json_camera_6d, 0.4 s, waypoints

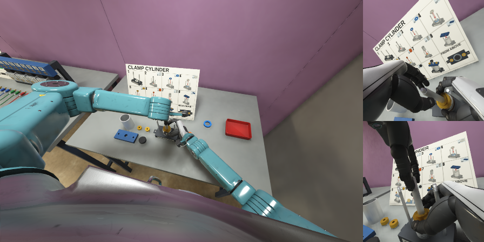R -80 40 660, -84 10 54, 15 -90 41, 34, tips 15 22 124, 21 66 124, 4 75 126. L -82 -7 599, 0 59 81, 27 78 -56, 27, tips 15 -26 125, 24 -68 125, 7 -68 125. Base. Head 14 54. Camera 633, 0 -58 -81
{"right": {"position": [-0.080, 0.040, 0.660], "rotation": [-0.528, -0.422, -0.737, 0.151, -0.901, 0.407], "gripper": 0.034, "thumb": [0.015, 0.022, 0.124], "index": [0.021, 0.066, 0.124], "middle": [0.004, 0.075, 0.126]}, "left": {"position": [-0.082, -0.007, 0.599], "rotation": [0.964, -0.216, 0.154, 0.265, 0.781, -0.565], "gripper": 0.027, "thumb": [0.015, -0.026, 0.125], "index": [0.024, -0.068, 0.125], "middle": [0.007, -0.068, 0.125]}, "base": [0.000, 0.000, 0.000], "head": [0.249, 0.948]}

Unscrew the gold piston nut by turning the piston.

{"right": {"position": [-0.080, 0.040, 0.659], "rotation": [-0.528, -0.422, -0.737, 0.151, -0.901, 0.408], "gripper": 0.020, "thumb": [0.015, 0.026, 0.124], "index": [0.021, 0.067, 0.125], "middle": [0.005, 0.069, 0.125]}, "left": {"position": [-0.082, -0.008, 0.599], "rotation": [0.964, -0.216, 0.154, 0.265, 0.782, -0.565], "gripper": 0.015, "thumb": [0.015, -0.033, 0.125], "index": [0.024, -0.062, 0.125], "middle": [0.007, -0.062, 0.125]}, "base": [0.000, 0.000, 0.000], "head": [0.249, 0.948]}
